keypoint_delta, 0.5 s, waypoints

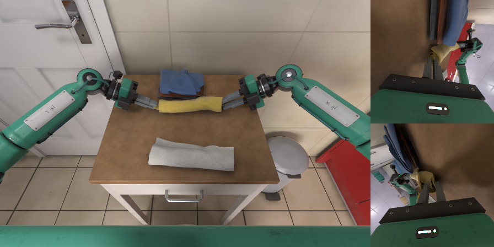R 141 467 452, -85 53 0, 52 83 -21, 18. L -116 472 452, 88 48 0, 48 -87 -9, 5. Base. Head 0 52. Camera 1299, 0 79 61, 100 0 0

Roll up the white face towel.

R531491499500500502499500500 L500500500498505501502496500 B500500500 E500500
